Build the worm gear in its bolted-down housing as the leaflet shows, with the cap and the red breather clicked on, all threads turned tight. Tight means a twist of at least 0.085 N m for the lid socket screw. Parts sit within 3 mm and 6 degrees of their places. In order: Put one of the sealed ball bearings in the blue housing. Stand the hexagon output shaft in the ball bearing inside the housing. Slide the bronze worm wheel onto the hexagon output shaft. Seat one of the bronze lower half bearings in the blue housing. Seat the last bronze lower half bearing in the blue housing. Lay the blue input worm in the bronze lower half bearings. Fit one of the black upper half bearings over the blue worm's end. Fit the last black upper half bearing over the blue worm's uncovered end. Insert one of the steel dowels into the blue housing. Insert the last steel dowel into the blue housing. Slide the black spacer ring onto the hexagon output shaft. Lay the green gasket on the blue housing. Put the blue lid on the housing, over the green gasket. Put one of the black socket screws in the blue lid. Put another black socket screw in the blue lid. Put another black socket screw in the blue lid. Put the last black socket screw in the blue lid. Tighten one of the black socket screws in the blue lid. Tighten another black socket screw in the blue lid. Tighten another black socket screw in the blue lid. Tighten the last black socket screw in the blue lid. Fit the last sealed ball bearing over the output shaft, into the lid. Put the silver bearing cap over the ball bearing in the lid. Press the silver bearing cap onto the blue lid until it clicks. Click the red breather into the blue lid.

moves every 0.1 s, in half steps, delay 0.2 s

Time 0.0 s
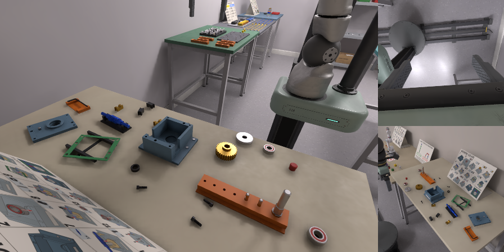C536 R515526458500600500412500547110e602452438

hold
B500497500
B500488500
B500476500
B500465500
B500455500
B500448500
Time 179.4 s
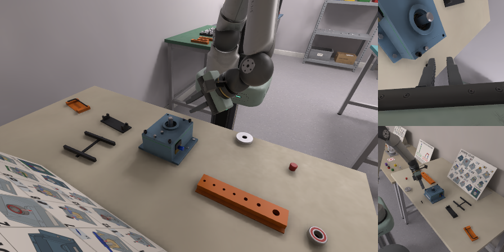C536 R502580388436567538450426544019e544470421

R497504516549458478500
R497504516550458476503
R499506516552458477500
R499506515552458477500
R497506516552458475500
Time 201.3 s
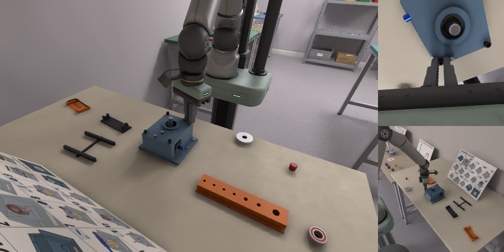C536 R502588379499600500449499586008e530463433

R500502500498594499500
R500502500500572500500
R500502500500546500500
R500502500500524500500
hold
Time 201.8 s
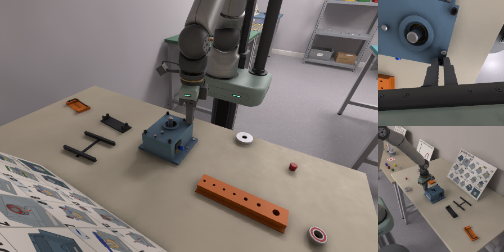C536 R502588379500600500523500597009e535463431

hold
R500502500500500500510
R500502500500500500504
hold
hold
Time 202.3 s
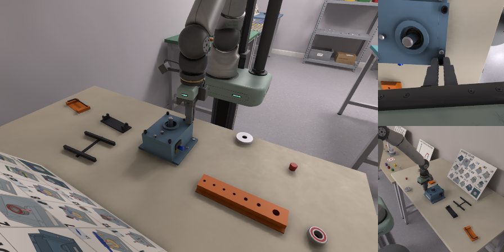C536 R502588379500600500534500594018e536463431

hold
hold
R500490500
R498476499500498500500
R493458496500488500500
R480450489500476500500
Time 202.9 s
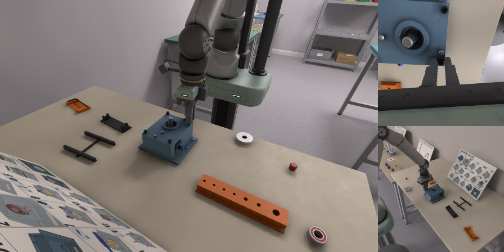C536 R502588379500600500534500594012e536463431

R457462478500450500500
R435482466500422500500
R423494460502408501500
R418496461502404501503
R422496462500406500500
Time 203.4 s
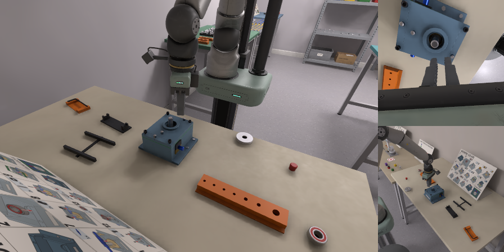C536 R493578374499600500495500600012e531462433

R428500464500414500500
R444510471500432500500e460528474
R463522479500452500500
R480526489500474500500
R492524498
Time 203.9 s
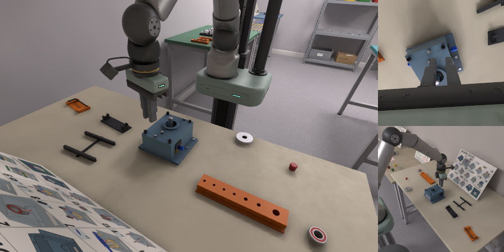C536 R472579364500600501421499561015e515471425

R500518500
R500510500
R500506500
hold
hold
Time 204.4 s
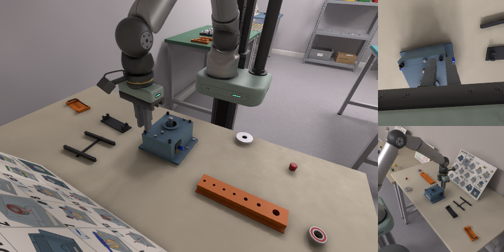C536 R470583363500600501417499555015e513473423

hold
R504508508498500499497
R508516513
R507520511
R503520505
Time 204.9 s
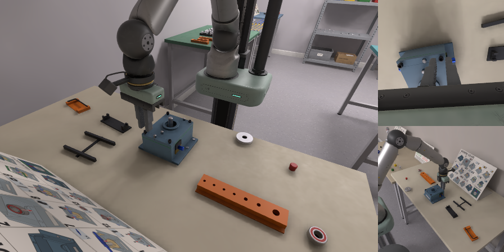C536 R471585364500600500417500555015e513473423

R496514505
R492504504
R489500496
R485500489
R480500483
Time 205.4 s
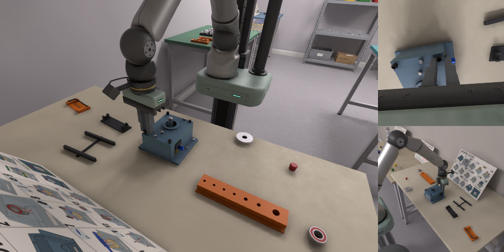C536 R471588365500600500417500555013e512473423

R483500482
R495500484
R508500488
R515500499
R515500511
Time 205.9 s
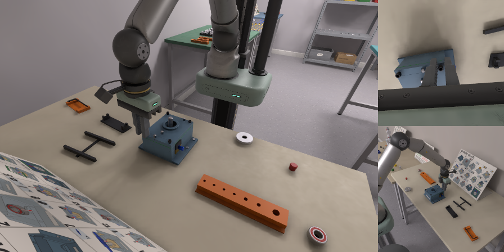C536 R469589361500600500417500556013e511476420

R520500517
R517500518
R505498516
R492498512
R485500499
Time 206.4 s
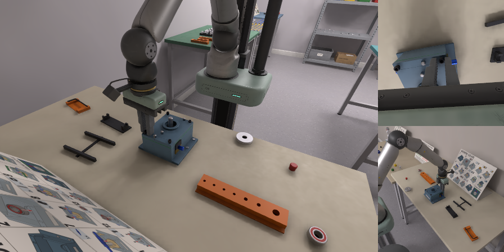C536 R472588365499600500417500555012e513473423

R485502489
R482500484
R483500482
R495500484
R508500488
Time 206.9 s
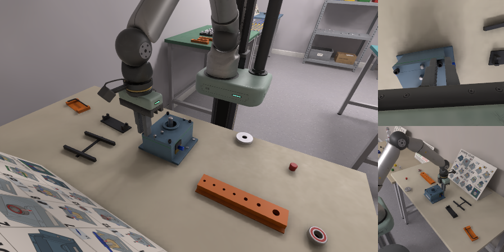C536 R469588362500600500417500555013e511475421

R516500501
R517500512
R520500517
R518500516
R504500514
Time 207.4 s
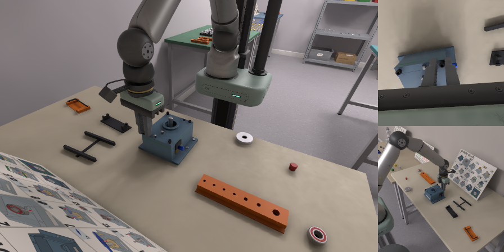C536 R471589363499600500417499556013e512475421

R492500512
R485500501
R485500489
R481500481
R483500482
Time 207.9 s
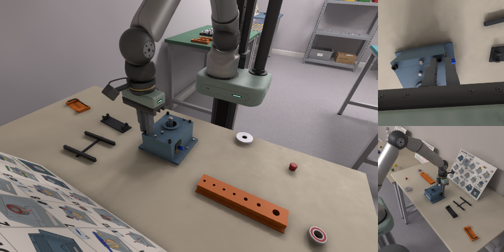C536 R470589364500600500417500555013e512474422

R495500484
R508500488
R516500501
R517500512
R520498517
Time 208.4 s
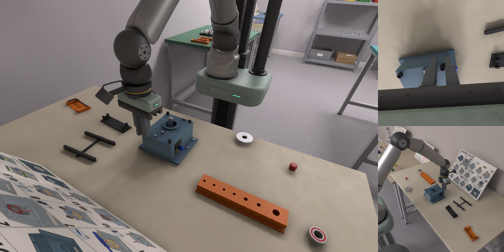C536 R469589361500600500417500556013e511476420

R517500518
R506500514
R492500510
R485500501
R485500489
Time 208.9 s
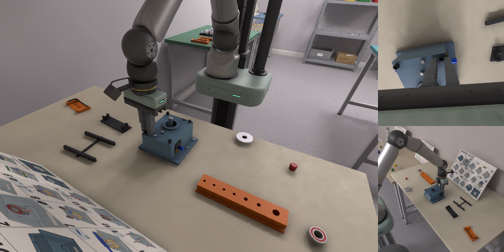C536 R471589365499600500417500555013e512473423

R481500481
R483500482
R496500486
R508500488
R515500499
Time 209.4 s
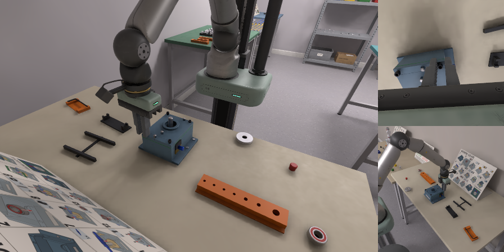C536 R469589361500600500417500555013e511475421

R515500511
R520500517
R517500518
R506500514
R492498512
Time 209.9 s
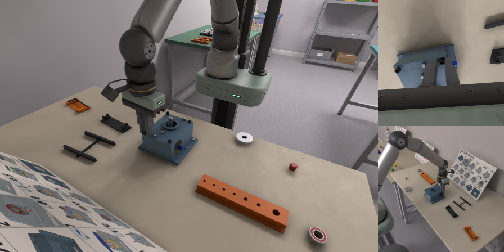C536 R471589364499600500417499556013e512474422

R485500499
R485500489
R482500484
R483500482
R495500484
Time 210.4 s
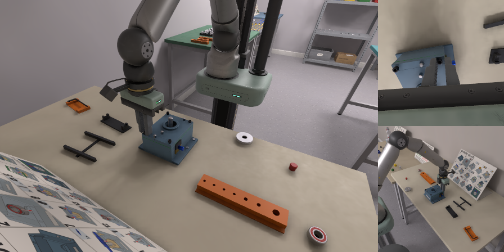C536 R470589363500600500417500555013e511475421

R508500488
R515500499
R517500512
R520500517
R517500518
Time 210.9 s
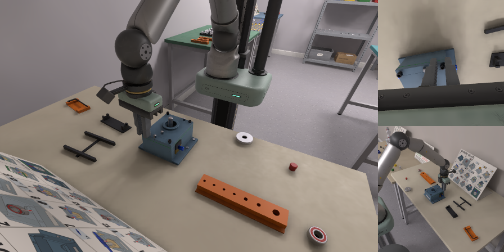C536 R470589361499600500417500556013e511475420

R505500516
R492498512
R484500499
R485500487
R480500483
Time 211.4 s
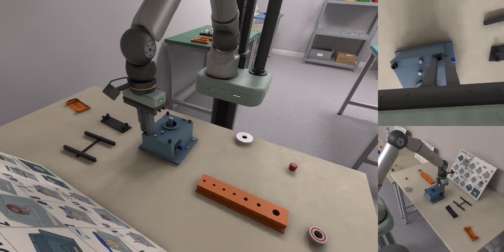C536 R471588365500600500417500555013e512473423

R483500482
R495500484
R508500488
R515500499
R513500511
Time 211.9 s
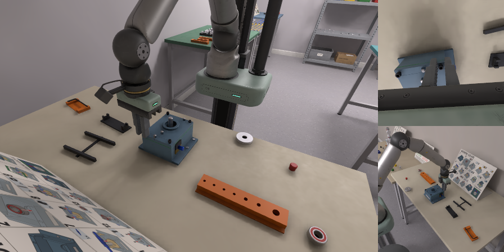C536 R469588361500600500417500556013e511476420

R509500511
R501500509
hold
hold
hold
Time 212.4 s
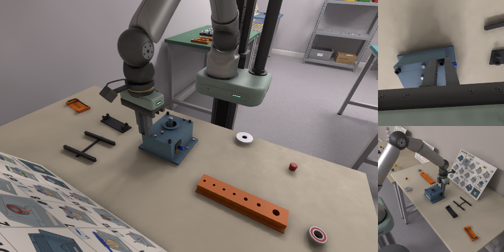C536 R470589363500600500417500555012e512475421

hold
R500498500500500500487
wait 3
R500500500500502500500
R500500500500514500500
R500500500500530500500
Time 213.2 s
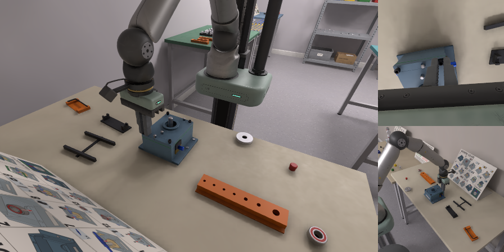C536 R470588363500600500417500556009e512474422

R500500500500556500500
R500500500500578500500
R500500500500590500500
R500500500500596500500
R500500500500598500500
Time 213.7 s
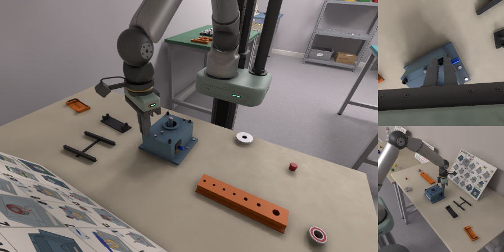C536 R470588363500600500446500584009e515475420

R500500500500598500500
R500500500500598500500
R500500500500598500500e534512480
R500500500500596500500
R501500498499588502500
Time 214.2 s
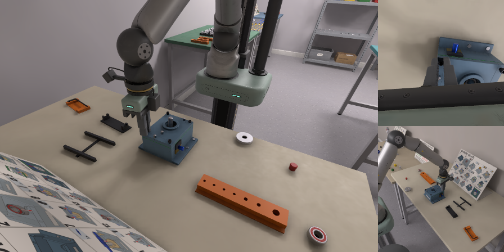C536 R470588363500600500544500590009e524478414

R500500500499564502500
R500500500500540500500
R500500500500520500500
hold
hold
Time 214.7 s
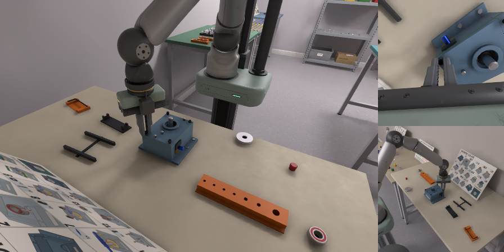C536 R470588363500600500587500549008e529480411

R500500500500500500510
R500500500500500500505
hold
hold
hold
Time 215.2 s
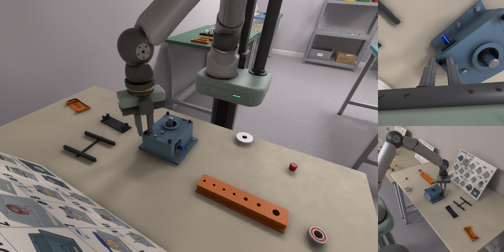C536 R470588363500600500588500547013e529480411

hold
R500488500
R499474502500498500500
R504456508500484500500
R510448516500464500500
R516464528500434500500
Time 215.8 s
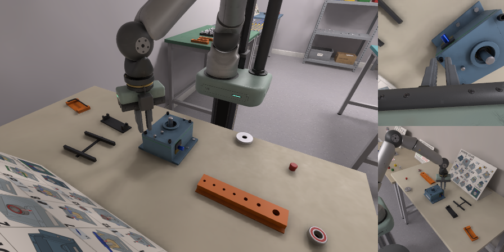C536 R471583363499600500586500552013e530477414

R521486540500406500500
R523496545500396500500
R525496546502394501500
R525498546502394501500
R525498546503392499503
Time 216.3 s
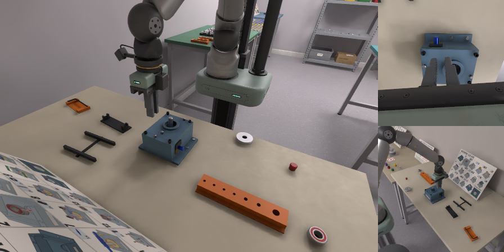C536 R476578373499600499528501596013e528468425

R525496546501394498500
R524498543500398500500
R519508538502412501500
R514518528502432501500
R508526515500462500500
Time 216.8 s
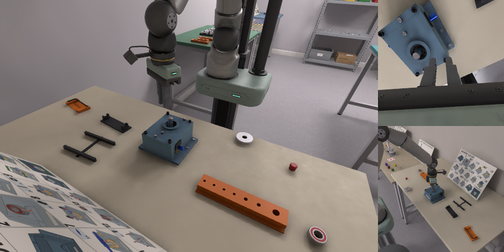C536 R483578386499600500429500570016e525460440

R504526508501486498500
R499520502
R500512500500500500500
R502506501
hold
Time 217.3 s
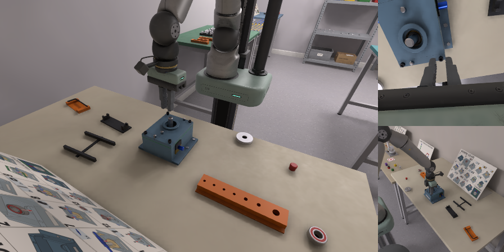C536 R484583388500600500417500556016e523460439

hold
hold
R504508506500500500497
R506516513
R507520511
R503520505
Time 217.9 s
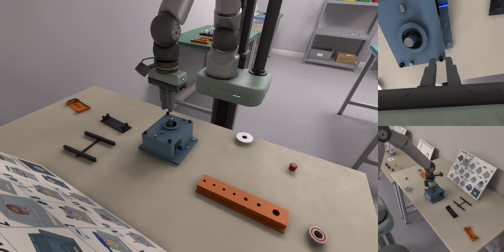C536 R485585389500600500417500556013e523461439

R496512505
R492504506
R489500496
R485500489
R480500483
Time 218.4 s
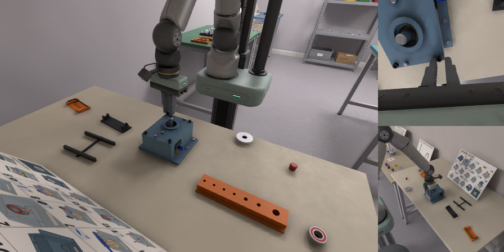C536 R485588391500600500417500556014e521462437

R483500482
R495500484
R508500488
R515500499
R515500511
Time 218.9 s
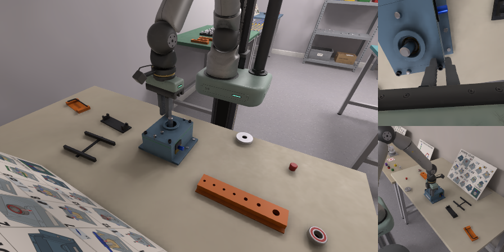C536 R483588386500600500417500556013e521463435

R518500516
R517500518
R505498516
R492498512501500498500
R485500499
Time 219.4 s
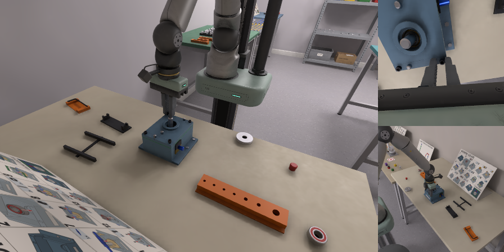C536 R485588390499600500417499556013e522461437

R485502489
R482500484
R483500482
R495500484
R508500488
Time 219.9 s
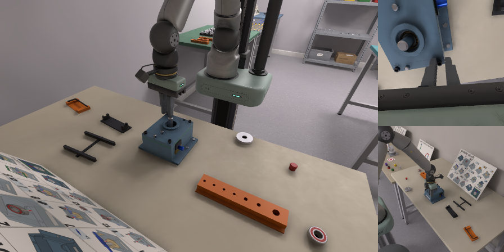C536 R483588388501600500417500556014e520463436

R515500499
R515500511
R519500519
R517500518
R505500516
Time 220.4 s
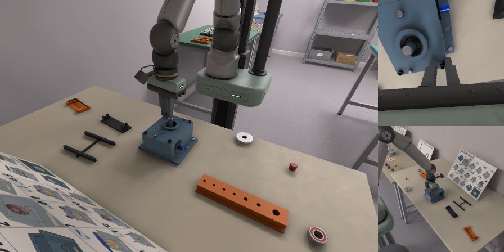C536 R484588387500600500417500556014e521463436

R492500512
R485500501
R485500489
R481500481
R483500482
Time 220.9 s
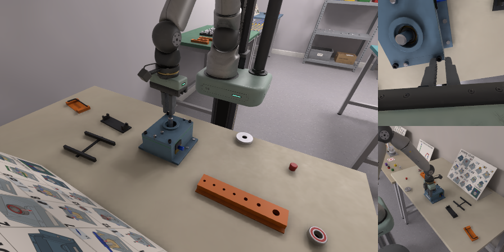C536 R485588390500600500417500556014e521462437

R495500484
R508500488
R515500499
R515500511
R520500517
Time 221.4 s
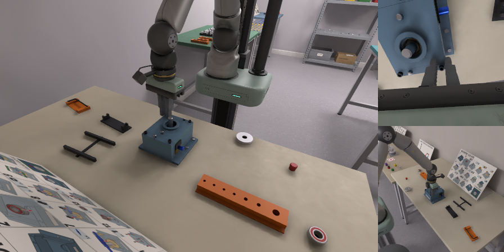C536 R483588386500600500417500556014e520463435

R517498518
R505498516
R492500512
R485500501e498504493
R485500489
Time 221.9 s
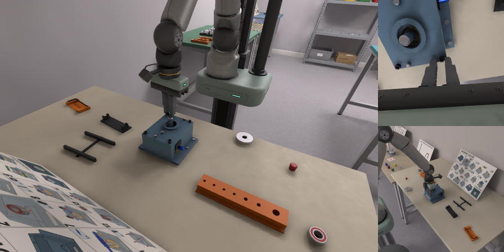C536 R485588390500600500417500556013e522462438

R481500481
R483500482
R495500484
R508500488
R516500501
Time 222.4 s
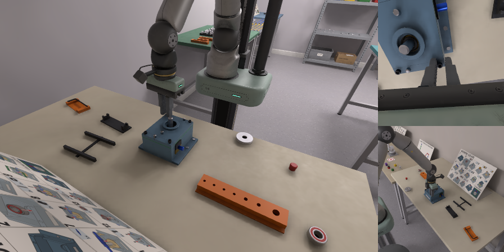C536 R483588387501600500417500556014e521463435

R515500511
R518500516
R517500518
R505500516
R492500512
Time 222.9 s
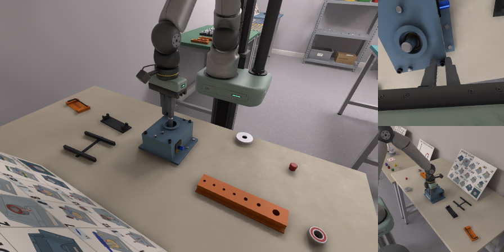C536 R485588388499600500417499556014e522462436

R485500499
R485500489
R482500484
R483500482
R495498484
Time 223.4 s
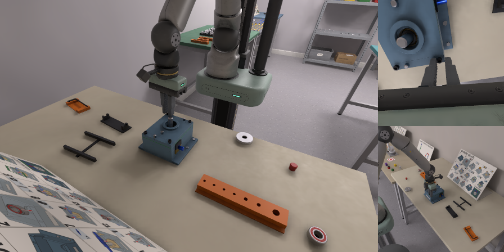C536 R484588389500600500417500556014e522462436

R508498488
R515500499
R515502511
R518500516
R517500518
